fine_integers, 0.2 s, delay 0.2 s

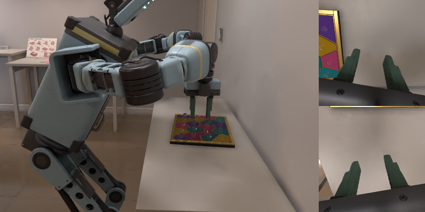R 449 -262 153, 0 0 -100, 99 14 0, 42. L 450 248 156, -1 0 -100, 25 97 0, 41. Base. Camera 334 -1221 472, -2 96 -29, 100 3 2
44893,-26178,15347,-20613,-23699,-29,4163,45033,24768,15622,-4018,-31073,-59,4134,0,0,0

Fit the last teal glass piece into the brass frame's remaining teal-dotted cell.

44599,-26860,15391,-20607,-23699,31,4162,45045,24784,15603,-4018,-31071,-66,4134,15,1,-1
